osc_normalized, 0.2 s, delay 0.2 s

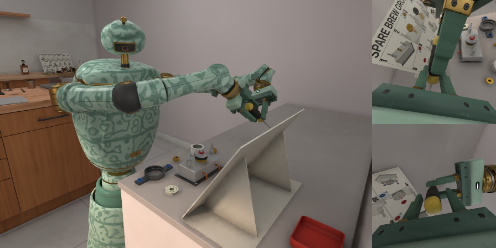R 602 221 227, 34 70 -62, -28 71 65, 58. L 616 245 200, 30 -67 -68, -90 5 -44, 28. Base. Camera 960 -549 447, -63 70 -32, 74 67 2

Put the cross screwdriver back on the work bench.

[-0.067, -0.149, 0.122, 0.006, 0.004, 0.000, -0.05, 0.000, 0.000, 0.000, 0.000, 0.000, 0.000, 1.00, 0.000, 0.000, 0.000]
